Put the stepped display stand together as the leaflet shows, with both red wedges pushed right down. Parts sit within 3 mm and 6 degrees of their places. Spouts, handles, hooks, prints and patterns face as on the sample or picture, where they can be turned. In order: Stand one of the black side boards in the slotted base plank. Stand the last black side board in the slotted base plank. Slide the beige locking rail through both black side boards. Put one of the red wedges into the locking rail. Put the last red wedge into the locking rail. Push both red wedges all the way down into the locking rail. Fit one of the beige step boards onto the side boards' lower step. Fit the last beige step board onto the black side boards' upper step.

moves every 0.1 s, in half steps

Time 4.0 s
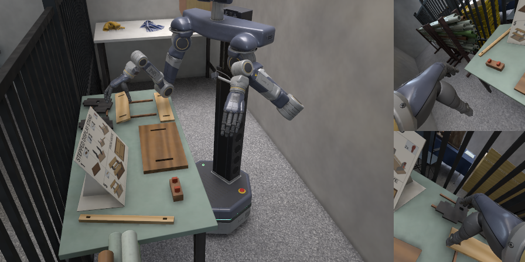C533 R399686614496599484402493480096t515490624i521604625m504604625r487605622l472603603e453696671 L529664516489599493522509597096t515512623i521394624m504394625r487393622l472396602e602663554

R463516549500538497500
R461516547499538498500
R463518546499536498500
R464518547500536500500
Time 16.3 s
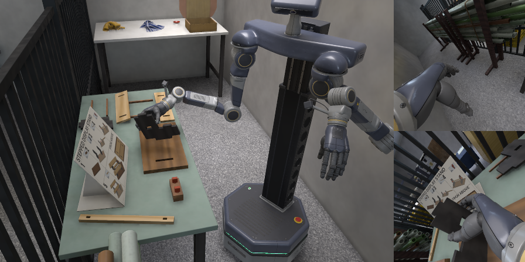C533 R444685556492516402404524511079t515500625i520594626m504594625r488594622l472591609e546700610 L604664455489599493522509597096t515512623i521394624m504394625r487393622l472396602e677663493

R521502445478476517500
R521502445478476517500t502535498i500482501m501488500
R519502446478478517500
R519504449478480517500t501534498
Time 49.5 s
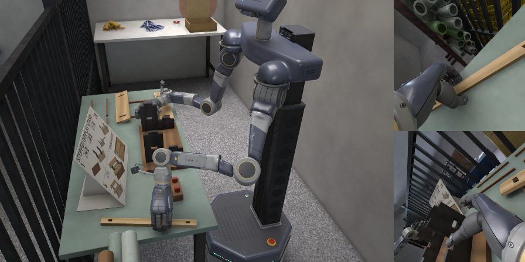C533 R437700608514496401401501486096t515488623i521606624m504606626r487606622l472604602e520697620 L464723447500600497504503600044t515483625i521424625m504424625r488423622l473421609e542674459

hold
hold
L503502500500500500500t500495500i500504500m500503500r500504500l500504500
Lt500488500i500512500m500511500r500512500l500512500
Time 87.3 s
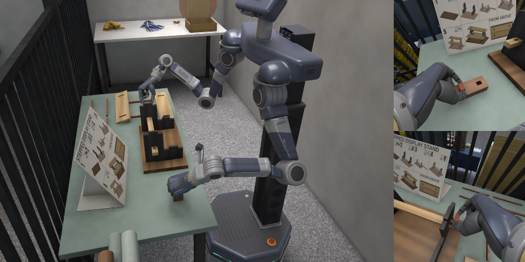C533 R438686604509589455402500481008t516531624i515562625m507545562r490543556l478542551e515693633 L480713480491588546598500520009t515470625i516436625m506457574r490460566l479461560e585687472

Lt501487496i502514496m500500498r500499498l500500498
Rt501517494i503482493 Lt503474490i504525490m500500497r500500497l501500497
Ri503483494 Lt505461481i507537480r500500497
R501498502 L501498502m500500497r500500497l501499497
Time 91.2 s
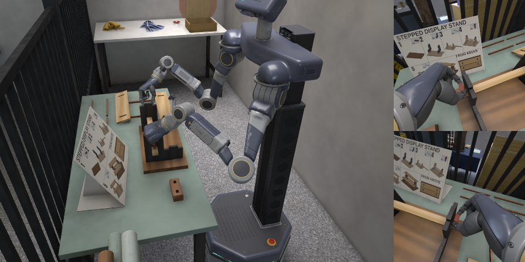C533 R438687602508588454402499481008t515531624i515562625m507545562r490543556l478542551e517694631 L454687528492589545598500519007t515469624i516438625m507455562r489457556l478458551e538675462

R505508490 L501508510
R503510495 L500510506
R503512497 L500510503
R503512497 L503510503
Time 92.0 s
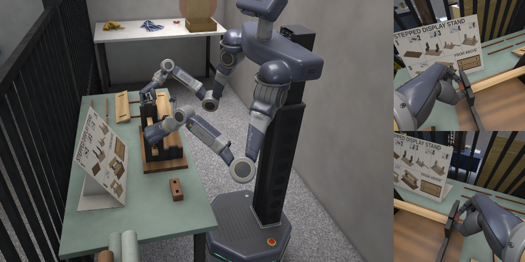C533 R439690601507588454402498482008t515531624i515562625m507545562r490543556l478542551e520695630 L454689529490588546598501519007t517469624i516438625m507455562r489457556l478458551e539677464

R502516499 Li503522491
Rt502523492i504478492 L503518503t501478492i503523491
Rt502524491i505476490 Li504523491
Ri505475490 Lt500476491i504524490
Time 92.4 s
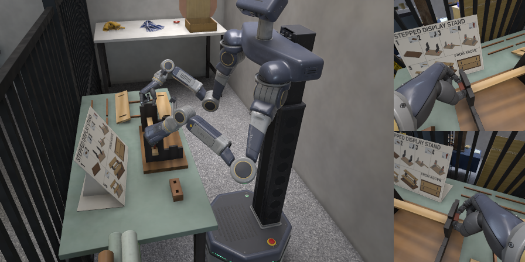C533 R439691601507588454402498482007t516531623i518562625m507545562r490543556l478542551e520695629 L454690529489588546598502519007t517469624i515438625m507455562r489457556l478458551e540678464

R502512496
Rt501525490i501474488 Lt501474490i505525489
R503514497 L503518503i505526489
R503516497 L503520503t501473489
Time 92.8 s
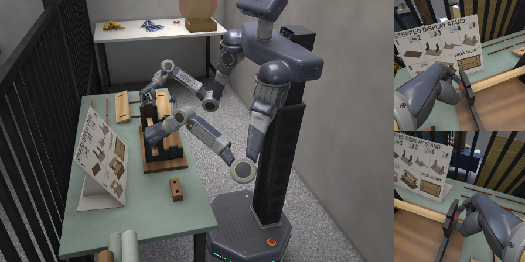C533 R439691601507588454402498482007t517532623i521562625m507545562r490543556l478542551e520696629 L454690529489588546598502519007t518469624i515438625m507455562r489457556l478458551e540678464

R503518495t501526490i501472488 L501524504i505527488
R502522493t501530487i500468484 L501528504
R502526493t502533485i502465482 L501532504
R500530494t503531486i505467483 L500524506
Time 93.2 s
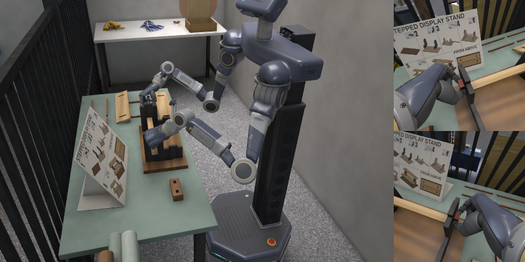C533 R438694600507588454402498482007t516532623i516562625m507545562r490543556l478542551e521696629 L453694530491589546598500519000t516463622i517445623m507455562r489457556l478458551e541679465

R503520497t503529488i505470486 L503514503
R506520498t503527490i505473488 L505508503t504481492i503517492
R506522498t502525490i505474489 L504512502t504482493i502516493
R503524497t502523491i504476490 L503518503t505484494i503515494e504500499
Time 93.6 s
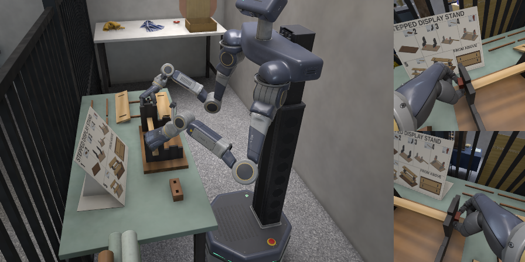C533 R439696600507588454402498482007t516531623i515562625m507545562r490543556l478542551e523697628 L454696530490588546598501519000t516462622i516445623m507455562r489457556l478458551e543681466

R502526499t502522492i504477491 L503520503t504485495i502514495
R503526497t501521493i502478491 L503524503t503487496i502512496
R503526495t498523492i499476490 L501524504t502489496i501511496
R503526497t501524491i504474489 Lt501493498i502510497
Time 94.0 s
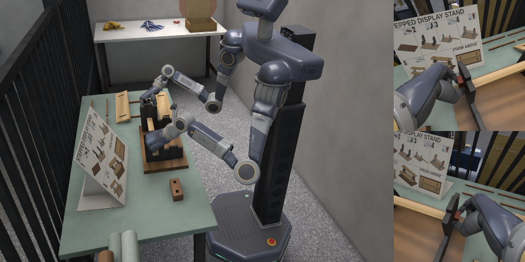C533 R439698601506588454402498482007t518531623i519562625m507545562r490543556l478542551e524697627 L454698529490588546598501519000t518461622i517444623m507455562r489457556l478458551e544681466

Rt501525490 L500516503t501496499i501507498
Rt500526490i501473488 Lt500497500i500505499
Rt501527489i504472487 Lt500500501i499501500
Lt500501500i499500500
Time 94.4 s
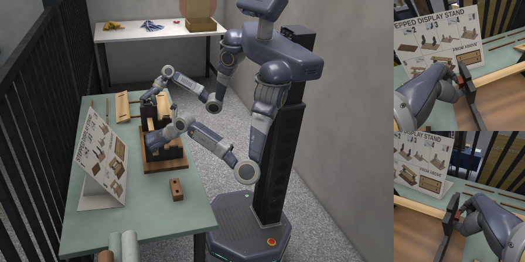C533 R439698600506588454402497482007t517532623i516562625m507545562r490543556l478542551e524697627 L454698530490588546598502519000t518462623i516444624m507455562r489457556l478458551e544681466

Lt500501500m500500501r500501501
R500516497i504471487 L500514503t500502500i499499500m500500502r500501502l501501501
R502512499 L500510503t501499500i500501500
R503506497 L501506502t501494498i501506498
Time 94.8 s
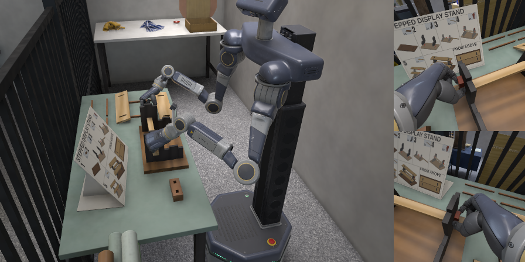C533 R439698601507588454402498482007t517532623i517562625m507545562r490543556l478542551e524697627 L454698530490588546598501519000t518463622i516444623m507455564r490458557l478459552e543681466

R503502497 L501502502t501490497i501509497r500499499
R504500499t502526490i504473488 L503498500m500500499
R504498499 L503496500l500499499
R503498500t502525491i504474489 Lt501493498i501506498
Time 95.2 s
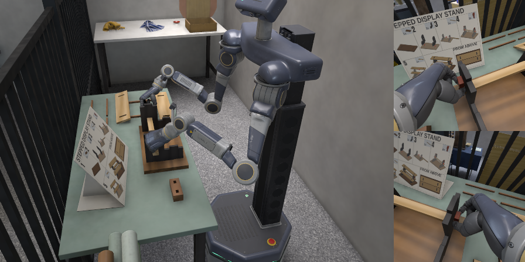C533 R439698600508588454402499481007t516531623i515562625m507545562r490543556l478542551e524697627 L454698530491589546598500519000t518462622i516444624m507455563r490457557l478459552e543681465

R503498500t502524491i505475490 Lt501495499i501505499r500500499
Rt502523491i504476490 Lt501496499i500504499
Rt502523492i504477491 Lt501497499i500503499
Rt501517495i502483494 Lt501498500i500502500
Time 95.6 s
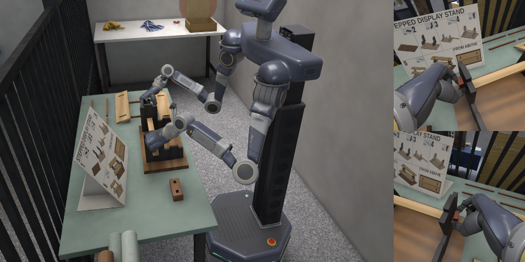C533 R439698600508588454402499482008t516531624i519562625m507545562r490543556l478542551e524697627 L454698529491589546598500519000t518463623i516444624m507455563r490457556l478458551e543681465

Rt499506498i496492497 L501498502t500499500i500501500
R503498500t501499500i499501500 L502496499t500501500i500499500
Rt501498500i499502500 Lt500502500i500498500
R501496502t501497500i499503500 Lt500503500i500497500
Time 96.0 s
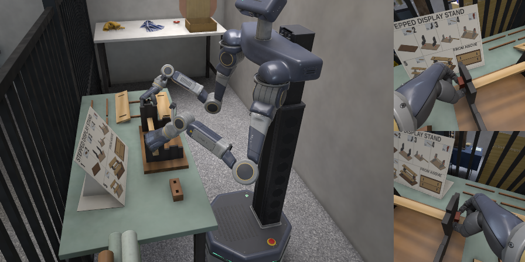C533 R439697600508588454402499481011t515528624i515564625m507545562r490543556l478542551e524697627 L454697529491589546598500519001t518465623i516442625m507455563r490457556l478458551e543680465

R501494504t501496500i499504500 L503496497t500504500i500496500
R501490507t501491500i500510500m500499505r500498504l500498504 L505490493t499513501i499487501m500499503r500502504l500502504
R499484514t500492500m500499504r500499504l500499503 L504484486t498513501i499487501m500501504r500501504l500501503
R499478520m500498508r500498507l501498506 L504478480t498511501i499489501m500501508r500502507l501502506
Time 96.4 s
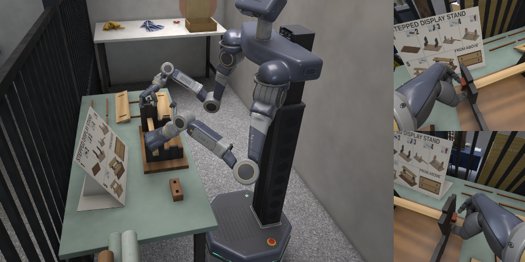C533 R438695603508588454402499482023t516520624i515573625m507544566r490541559l478540554e522696628 L454695527491589546598500519019t516477624i515429626m507456566r490459559l478459554e543680464

R497476521m500499507l501499503 L507476478m500501508l500500503
R497476521m500500506r500500504l500500503 L507476481t499503500r500500503l500500503
R499482517m500501504r500500502l500500502 L505480485r500500502l500500502
R501488510r500500502l501499502 L504488489i500499500m500500502r500500502
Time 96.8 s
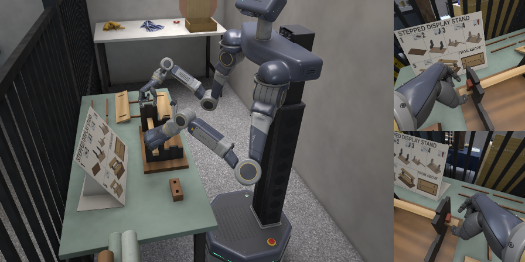C533 R438690606508588454402499482025t515519624i515574625m507544574r490541564l478540558e519695631 L455690523491589546598500519024t515480624i515426626m507456573r490459564l478460558e544678462

Rl501499502
R501498502r500500502 L502498499r500500502l501500501
Rt500500501
hold
Rt500503500i500496500 Lt500496500i500506500l500501501
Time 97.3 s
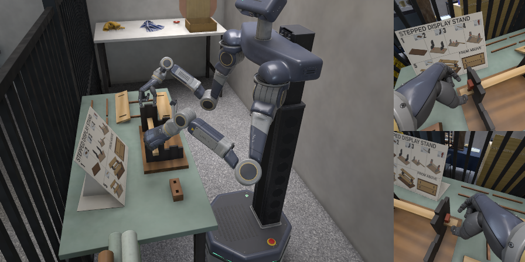C533 R438690607508588454402499482025t515519625i515574625m507544574r490541566l479539559e518695631 L455690523491589546598500519025t515481624i515426626m507456574r490459566l479460559e544678462

R503498497t500512500i500488500 L501496502t500488500i501513500
R503498495t500512500i500488500 L503490503t500488500i501514500
R503496492t500511500i501488500 L501482504t500489500i500507499
R504496489t499504500i500494500 L501478504t500496500i500505500
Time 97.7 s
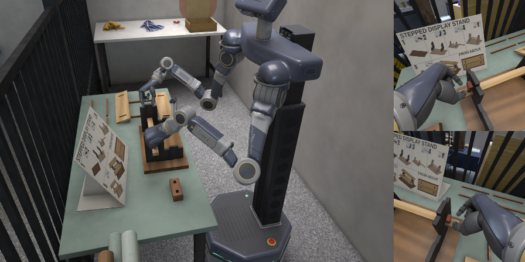C533 R438689606508588454402499481006t515531625i516561626m507544574r490541566l479539559e518695631 L455687524491589546598500519005t515468624i516439625m507456574r490459566l478461560e543677461

R504494486500498500500t499503500 L501476507t500497500e482484492
R504494483499498498500t500502499i500496499 L501476510500498500500t500498499i501505499m500500499r500500499e479484494
R505494485t501510497i502489497m500500498r500500498l500501499 L501482513t501488496i502513495m500500497r500500497l501499498e480488499
R505496485t500502499i500498499m499500500r500499500l500501500 L499490514t500499500i500500499m499500500r500501500l501500500
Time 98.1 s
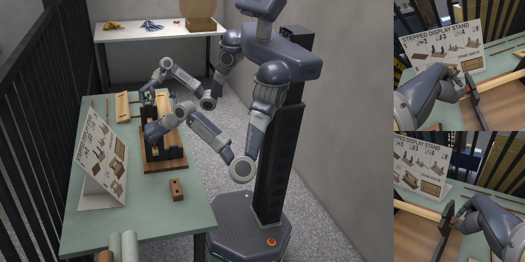C533 R438689602509588454402500481000t515537623i517553624m507544573r490541565l479539559e518695631 L455683526491589545598500520000t516461623i517448623m507456573r490459565l479461559e539674460

R505498488500498500500t501506498i501495498m500500498r500500499l500500499 L499496517i499496501r500500501
R504502489t500497502i499507502m500500501r500500501l500500501 L498500515
R503506492 L501504513
R503508495 L499508508
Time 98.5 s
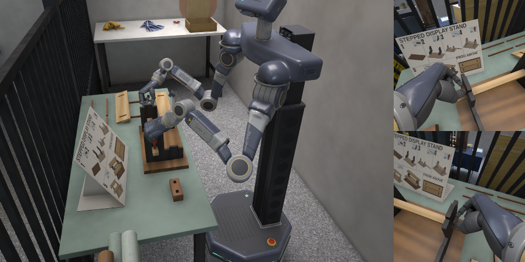C533 R439690600509588454402500480001t515535624i516558625m506544574r490540566l478539559e518695630 L454684529491589545598500520001t515465624i516442625m506456574r490460566l479461560e536674462

R503508497 L501508504
R502508499 L503508503
R501508502 L501510502
R501508502t499500500 L501510502
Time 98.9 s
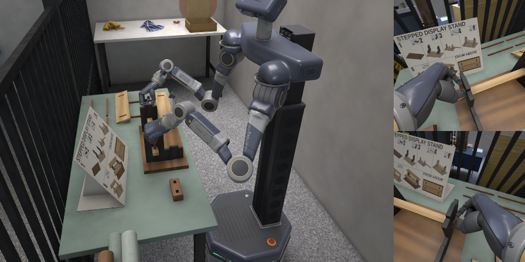C533 R439691600509588454402499480001t516535625i516559626m506544574r490540566l478539560e519695629 L454686530490588546598500520001t516465624i516442625m506456574r490460566l479461560e537675462

R501510502 L502510499
R501512502 L502514499t499500500
Rt497499500 L500520500
R501512502 L501524502500500497500
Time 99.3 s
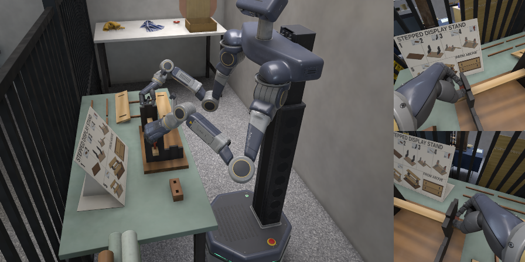C533 R439691600509588453402499480001t517535624i516559626m506544574r490540566l478539560e519695629 L454686529489588546598502520001t516465624i516442625m506456574r490460566l479461560e538676463

R500514503 L501528502i499498501
Rt496499500 L503530503
Ri499499500 L503532503t498498500i499501500
Rt495499500 L503532503t499493498i501506498m500500497r500500497l500500498
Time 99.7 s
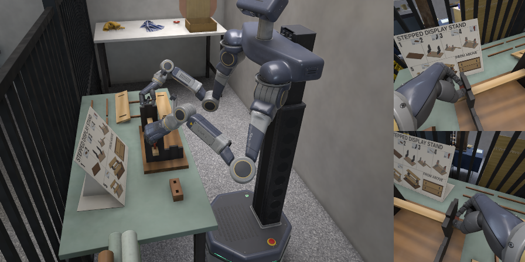C533 R439691600508588453402499480001t517535624i516559626m506544574r490540566l478539560e520695629 L454687529488588547598502520000t517464624i516442625m506456574r490460566l479461560e539677463

Ri499499499 Lt499492497i501508497l500500497
Rt494499500 Lt498493498i500506498m501500497r500500497l501500497
Li500507498m501500497r500500497l501500497
Lt498490497i501510497m500500497r500500497
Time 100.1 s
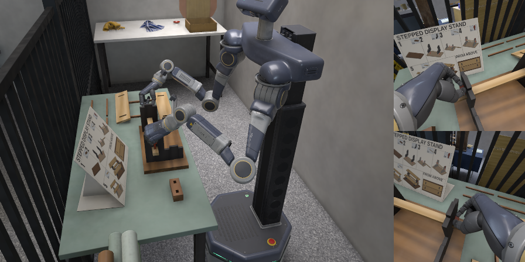C533 R439691600509588453402499480001t517535624i516559625m506544574r490540566l478539560e519695629 L453687529488588547598502520000t518463624i516442625m507456570r490460562l479461556e539677463

Lt498489496i501511496m500500497r500500497l500500498
Rt493498500 L503526503t498490497m500500497r500500497l500500498
R500514500 L504528505t498491497i501509497m500500497l500500498
R500516503 L504534505t498492498i501508498m500500497r500499497l500499498
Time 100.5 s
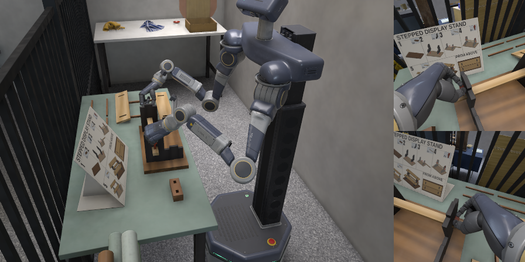C533 R439691600509588453402499480002t516535624i516559625m506544574r490540566l478539560e520695629 L454688529488588547598502520000t518463624i516442625m507456567r490460559l479461553e539677463

R500518503t496500499 L504538505m500500497l500499498
R500520503t499505499i501496499m500500499r500500499l501500499 L504540505t498493498i501507498m500500497
R500522503t499510497i501492497m500500497r500500497l501500497 L504542505t498494498i501506498r499499499l500499499
R500526503t500515496i502487496 L503544503t497497499i500504499r499498499e511508504
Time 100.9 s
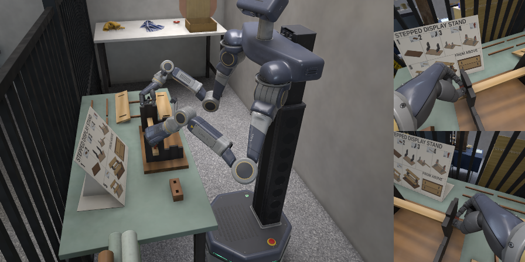C533 R439692601508588453402498480000t517536624i516557624m506544573r490540564l479540558e520696629 L454690529488588547598503520000t518462624i517442625m507456564r490459557l478459552e541678464

R498530501502500496500t499515495i502486495m500500497r500500497 L503544503t497498499i500503499m500500501r500499500l500499501
R498534501m500500497r500500497l501500498 L503542503m500500502r500500502
R500538500t498513495i501489496m500500497l501501498 L502542506t497497499i500504499
R500538500t497510496i501492497m500500497r500500497l501501498 L502542506t497495498i500507498r500500501
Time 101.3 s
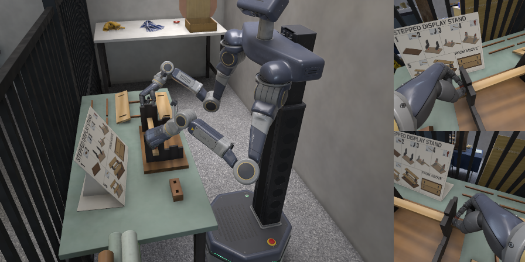C533 R439693601508588453402498480000t519537624i516557624m507544569r490540561l479540555e521696629 L454693529488588547598503520000t518462623i517441625m507456565r490458559l478459553e542679464

R502536499t497508497i501494498m500500497r500500497l500500498 L502540506t498490497i501511497r500499499
R502538499t497508498m500500497l500500498 L501540504t498489496i501512496m500500499r500499498l500500499
R502538499t497510497i501492498m500500497r500501497l500500498 Lt498488496i501513496m500499498
Rt496514496i501488496m500500497l500501498 Lt498489496
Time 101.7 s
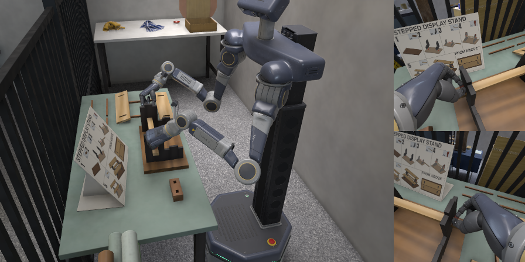C533 R439693601507588453402497480000t520537624i517557624m507544565r490541558l479540553e521696628 L454693529487587547598504520000t518462623i517442625m507455564r490457557l478459552e543680465

Rt496514495m500500497 Li501512496r500499499l500499499
Rt496513496i501489496m500501498r500501499l500501499 Lt498490497i501511497m500500499
R500540500t496511496i501490497l500501499 Lt498491497i501510497
Rt496509497i500492497r500501499 Li501509497
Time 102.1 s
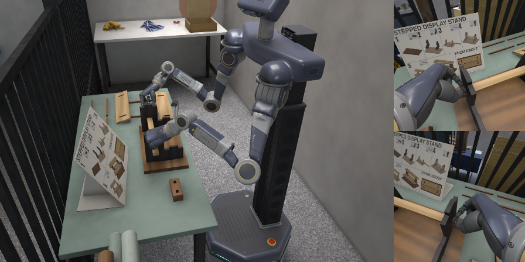C533 R439693601507588453402497480000t520537624i517557624m507545563r490542557l478542551e521696628 L454693529487587547598504520000t518463624i517442625m507455563r490457556l478458551e543680465

Lt498492497i501508497
R500534497t496502499i500498499m500500502r500500501l500499501 L502536506t498498499i500502499m500500502r500501501l501501501
R500528497t495491500i499509501m500499504r500499504l501498505 L501530504t497509501i499492501m500501503r500501504l501502505
R500518497t495483500i498516501m500498509r500498508 L501518504t497517501i498485501m500501510r500502505l501503507
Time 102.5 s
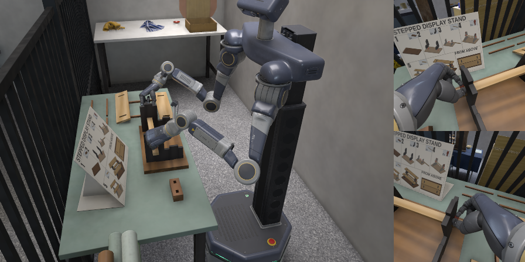C533 R439694601508588453402498480000t520536623i517558623m507545566r490541559l479540554e521696628 L454693529488588547598503520000t519463623i517442624m507456565r490458559l478459554e543680465

R502506499t494481501i498518502m500499505l501498507 L501506504t496519501i497483501m500501505r500502508l500501504
R500492506t494480501i497520502e493494514 L502494496t496519501i497481502m500500506l500500502
R496480514t498493500i498515501m500500502r500500502 L502482487t498507500i497483501m500501503r500502503l500500502
R498472523t500499500i500502500m500500504r500500502l500500501 L507472478t500501500i500497500m500500504r500500502
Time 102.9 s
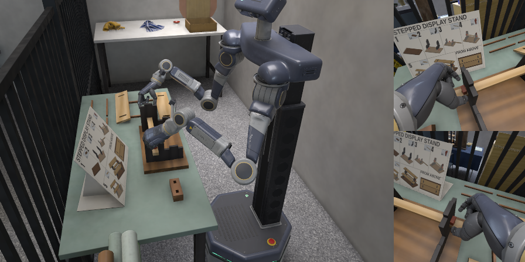C533 R438691603510588454402500480029t514517624i514579625m507544571r490540565l479539559e519695631 L454691527491588546598500520029t514483624i514421625m507457573r490460565l478460558e541678464

R501476526t501502500i501497500 L512476474i501503500
R500484524 L510484478l501500501e508488485
R499492517 L505492485t500499500
R499498508i500499500 L503498492i500501500
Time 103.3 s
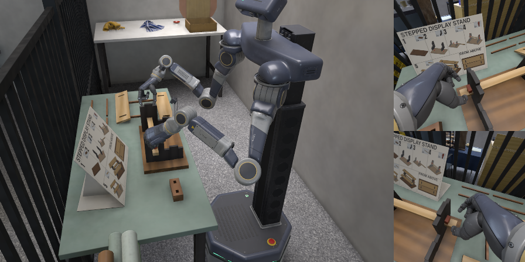C533 R437688608510588454402500480026t515519624i515575625m507544574r490540566l479539559e517693633 L455688523491588546598500520025t515481624i515425625m507456574r490460566l479461559e543676461

L502500496
hold
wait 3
R502502499 L501502502
hold
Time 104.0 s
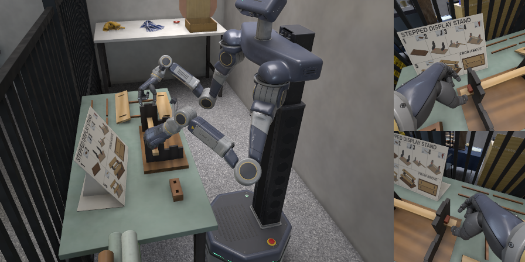C533 R437688608510588454402500480026t515519624i515575625m507544574r490540566l479539559e517693633 L455688523491588546598500520025t515481624i515425625m507456574r490460566l479461559e543676461

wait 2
Rt500500501i500501501m499500501
Rt500493502i501509502m499501512
Rt500482502i504517502m498509532
Rt500474499i504523499m498537547
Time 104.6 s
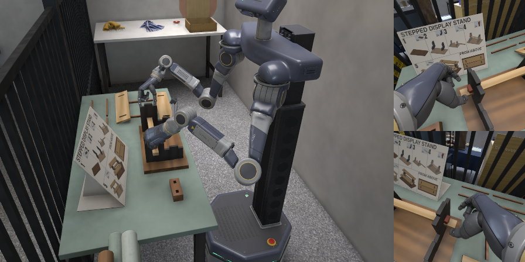C533 R437688608510588454402500480045t515507626i517587628m505547596r490540566l479539559e517693633 L455688523491588546598500520025t515481624i515425625m507456574r490460566l479461559e543676461

Rt500476497i506520498m500559538
Ri506515497m502547519
Rm502528502
Ri502503499m501512499
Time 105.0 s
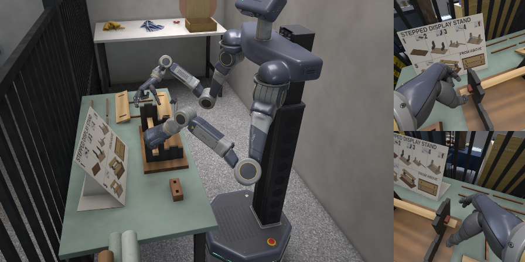C533 R437688608510588454402500480096t515488623i524606624m506601625r490540566l479539559e517693633 L455688523491588546598500520025t515481624i515425625m507456574r490460566l479461559e543676461

hold
R502502506501500502500t500502501i500498501m500499501
R505506517504500502500t501511503i500495502m500491501r500500499l500500499
R510514536507500502500t501503501i500499500m500498500r499500500l500501500
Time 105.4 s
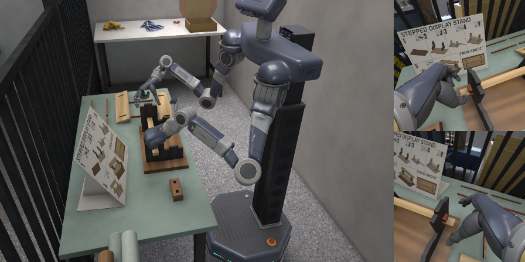C533 R437689609509589455402500480096t515490624i524603625m506602626r490540566l479539559e517693633 L455688523491588546598500520025t515481624i515425625m507456574r490460566l479461559e543676461

R515522556513500502500t500515503i500492502m500493500r500501498l500501499
R519528574517500504500t500497499i500502499m500503499r500500501l500500501
R521532585520500504500
R522534589520500504500m500504500r500500501
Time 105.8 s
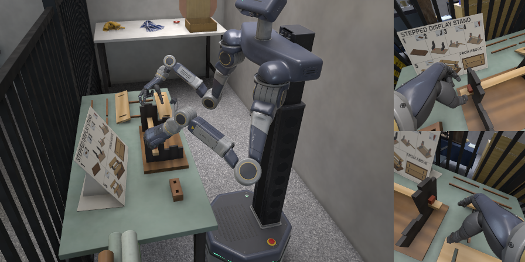C533 R441696627506594467402500480091t515493624i523597627m506602625r490540566l478539560e521695634 L455688523491588546598500520025t515481624i515425625m507456574r490460566l479461559e543676461

R522536589521500506500
R522534589521500506500
R521534591521500506500
R520536589520500504500
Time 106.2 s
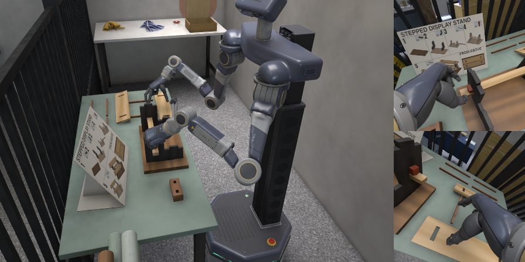C533 R446704648502598482402499479094t515491624i523597627m506602625r490540566l478539560e526696635 L455688523491588546598500520025t515481624i515425625m507456574r490460566l479461559e543676461

R522536589521500503500
R521532585520500504500
R520530578518500505500
R516524561515500505500
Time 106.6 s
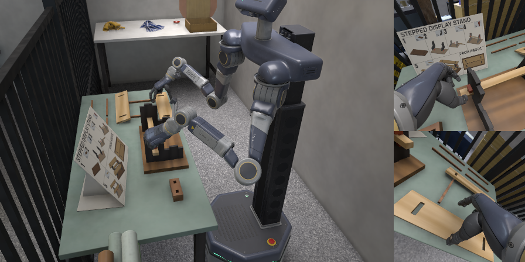C533 R449711664500600494402499479094t515491624i523597627m506602625r490540566l478539560e529696636 L455688523491588546598500520025t515481624i515425625m507456574r490460566l479461559e543676461

R510516542511500504500
R507510523
R504502510503500500500
hold
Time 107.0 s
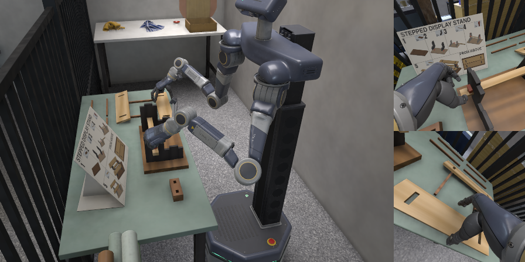C533 R450714671499600499402498479094t515491624i523597627m506602625r490540566l478539560e529696637 L455688523491588546598500520025t515481624i515425625m507456574r490460566l479461559e543676461

R502498499
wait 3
R502496499
hold
hold
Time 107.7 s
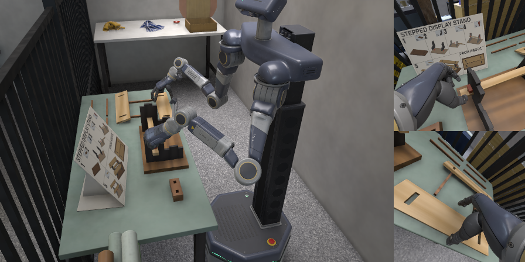C533 R450713671499600499402498479094t515491624i523597627m506602625r490540566l478539560e529696637 L455688523491588546598500520025t515481624i515425625m507456574r490460566l479461559e543676461

hold
R503506500
R503516500e508502501
R503526500502500499500
R503534500
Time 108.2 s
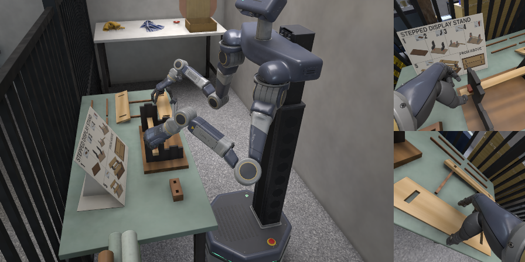C533 R451717671499600500402499479094t515491624i523597627m506602625r490540566l478539560e531696636 L455689523491588546598500520025t515481624i515425625m507456574r490460566l479461559e543676461

R500534500
R502530499
R502520499
R503510500
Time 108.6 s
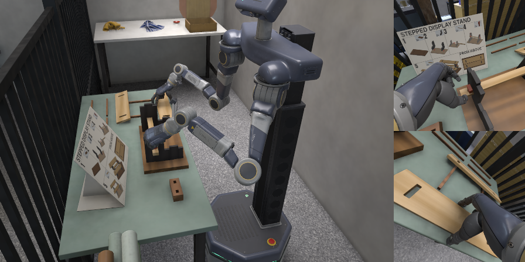C533 R450723671499600500402499479094t515491624i523597627m506602625r490540566l478539560e532697634 L455688523491588546598500520025t515481624i515425625m507456574r490460566l479461559e543676461

hold
R503502500i500506498
Ri501507498
Ri501507497
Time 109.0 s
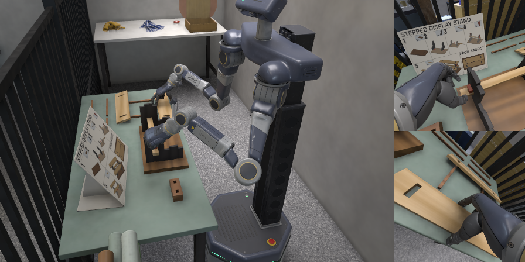C533 R451723671499600500402499479095t515491624i523599626m506603625r490540566l478539560e532697634 L455688523491588546598500520025t515481624i515425625m507456574r490460566l479461559e543676461

Rt500506500i500502498m500496500
Rt500513501i500491500m500488500
hold
Rt500506500i500494499m500494500
